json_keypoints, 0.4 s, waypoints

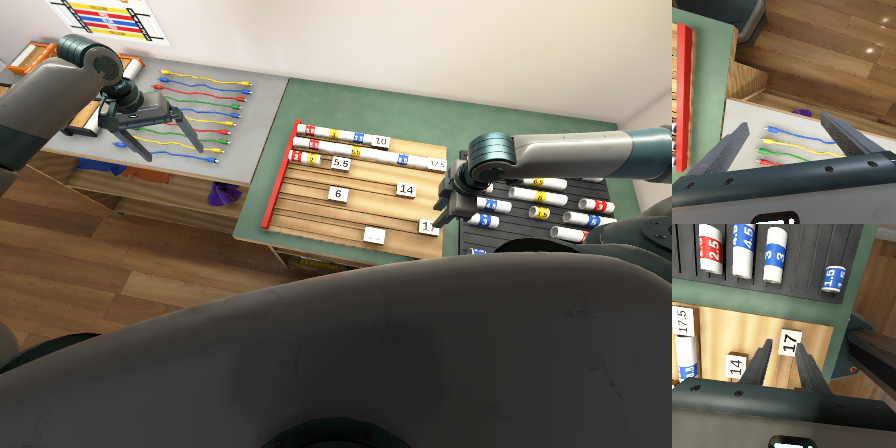R 336 -347 885, 0 0 -100, -92 38 0, 42. L 648 328 947, 0 0 -100, 0 100 0, 128. Base. Head -12 68. Camera 111 -13 1533, 37 -8 -93, -21 -98 0
{"right": {"points": [336.0, -346.4, 1004.8, 364.9, -358.5, 884.9, 307.9, -334.7, 884.7]}, "left": {"points": [648.6, 328.5, 1067.4, 648.3, 402.3, 947.3, 648.4, 254.3, 947.5]}, "base": [0.0, 0.0, 0.000], "head": [-0.210, 1.179]}

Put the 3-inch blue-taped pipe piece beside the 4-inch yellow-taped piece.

{"right": {"points": [219.5, -437.1, 999.3, 248.0, -449.4, 879.3, 190.9, -425.7, 879.3]}, "left": {"points": [648.5, 328.3, 1067.5, 648.2, 402.3, 947.4, 648.3, 254.3, 947.5]}, "head": [-0.207, 1.179]}
